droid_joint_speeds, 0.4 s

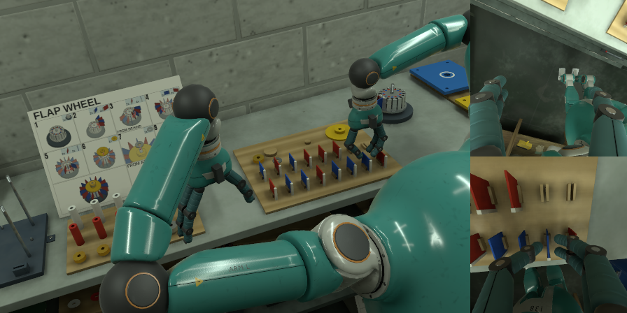R joints 141 79 -99 129 -69 81 3, 392 -188 59, -1 -6 -100, -32 -95 6, 17, tips 0 -18 145, 12 17 146, -12 17 147. L joints 150 109 -78 127 -51 111 -32, 311 319 208, 0 0 -100, 0 -100 0, 126, tips 0 75 145, 12 -74 147, -12 -74 147. Torso joints 365. Base. Camera -270 594 777, 71 -41 -57, -57 -81 -13

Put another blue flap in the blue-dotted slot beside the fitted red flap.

[-0.06, -0.01, -0.02, 0.02, -0.07, -0.05, 0.03, 0.92, 0.000, 0.009, 0.000, 0.000, -0.010, 0.000, 0.000, -0.011, 0.000, 0.00, 0.00, 0.00, 0.00, 0.00, 0.00, 0.00, 0.00, 0.000, 0.000, 0.000, 0.000, 0.000, 0.000, 0.000, 0.000, 0.000, 0.000, 0.000, 0.000, 0.000]
